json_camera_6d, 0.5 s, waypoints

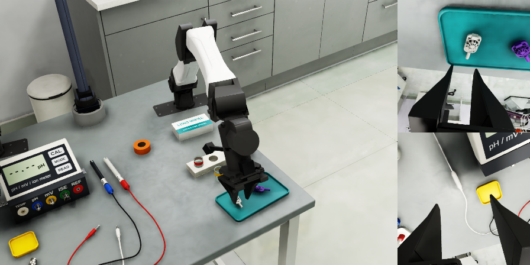R -492 143 1074, 9 81 58, 95 -24 18, 75. L 98 155 1138, 23 94 25, 91 -30 30, 31. Camera 854, -6 -80 -60
{"right": {"position": [-0.492, 0.143, 1.074], "rotation": [-0.287, -0.538, 0.793, 0.953, -0.241, 0.182], "gripper": 0.075}, "left": {"position": [0.098, 0.155, 1.138], "rotation": [-0.355, -0.161, 0.921, 0.906, -0.301, 0.297], "gripper": 0.031}}

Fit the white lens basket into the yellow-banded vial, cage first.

{"right": {"position": [-0.492, 0.143, 1.074], "rotation": [-0.287, -0.538, 0.793, 0.953, -0.241, 0.182], "gripper": 0.075}, "left": {"position": [0.102, 0.170, 1.150], "rotation": [-0.355, -0.161, 0.921, 0.906, -0.301, 0.297], "gripper": 0.031}}
